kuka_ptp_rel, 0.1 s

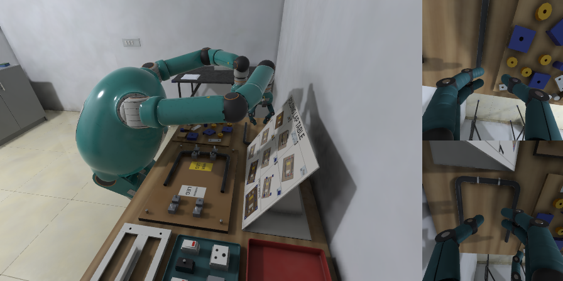R joints 116 53 -67 81 95 -99 -112, 583 -124 99, -1 1 -100, -98 21 1, 30, tips 0 -24 145, 12 23 146, -12 23 146. L joints 125 43 -77 87 -79 92 -120, 525 14 91, -1 0 -100, -98 21 1, 30, tips 0 24 146, 12 -23 146, -12 -23 146. Torso joints 351. Base. Camera 240 -935 563, 12 83 -55, 99 -16 -4

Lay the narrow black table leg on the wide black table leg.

R: PTP_REL {A1 0.70, A2 -2.82, A3 -0.52, A4 -7.77, A5 -1.47, A6 -0.06, A7 -3.55}
R: GRIP(29.8)
L: PTP_REL {A1 0.56, A2 -3.36, A3 0.08, A4 -3.12, A5 -0.21, A6 0.16, A7 -1.24}
L: GRIP(29.8)
